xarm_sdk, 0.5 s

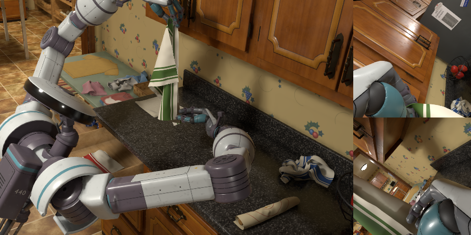R 679 7 1141, -61 79 -9, 79 61 -3, 21, tips 22 37 153, 30 79 155, 6 78 154. L 683 91 1516, 54 -21 -81, -33 83 -44, 0, tips 22 -49 154, 30 -64 155, 6 -59 153. Base. Camera -305 -1171 1957, 55 68 -47, 79 -60 6
right.set_servo_cartesian([679.4, 6.8, 1141.1, -160.7, -84.2, 108.4])
right.set_gripper_position(151)
right.move_thumb(21.7, 37.1, 153.2)
right.move_index(29.9, 78.9, 154.7)
right.move_middle(6.0, 78.4, 154.1)
left.set_servo_cartesian([683.3, 90.8, 1515.8, -151.7, 22.2, -146.6])
left.set_gripper_position(0)
left.move_thumb(21.8, -49.4, 153.7)
left.move_index(29.8, -63.7, 155.3)
left.move_middle(6.2, -59.0, 153.3)
base.move(0.0, 0.0, 0.0)

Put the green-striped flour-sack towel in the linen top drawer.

right.set_servo_cartesian([666.1, 21.5, 1139.6, -160.8, -84.2, 108.6])
right.set_gripper_position(152)
right.move_thumb(21.8, 36.9, 153.2)
right.move_index(29.9, 78.8, 154.8)
right.move_middle(6.0, 78.3, 154.1)
left.set_servo_cartesian([683.2, 90.8, 1515.9, -151.7, 22.2, -146.6])
left.move_thumb(25.7, -83.8, 138.0)
left.move_index(28.3, -39.6, 144.4)
left.move_middle(6.9, -50.2, 148.4)
base.move(0.0, 0.1, 0.0)
